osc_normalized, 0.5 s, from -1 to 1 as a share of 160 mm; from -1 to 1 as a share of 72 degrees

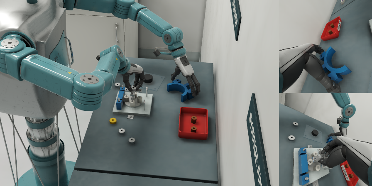R 420 2 94, 0 0 -100, 71 71 0, 14, tips 15 33 124, 24 62 125, 6 62 125. L 623 114 31, 0 0 -100, -70 72 0, 96, tips 15 23 117, 21 -117 118, 4 -117 119. Base. Camera 600 -1296 1062, -9 79 -61, 99 12 0

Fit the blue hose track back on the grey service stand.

[-0.005, -0.006, -0.102, -0.001, 0.000, -0.014, 1.00, 0.000, 0.000, 0.000, 0.000, 0.000, 0.000, 0.000, 0.000, 0.000, 0.000, 0.000, 0.000, 0.000, 0.000, 0.000, -1.00, 0.000, 0.000, 0.000, 0.000, 0.000, 0.000, 0.000, 0.000, 0.000, 0.000, 0.000, 0.000]
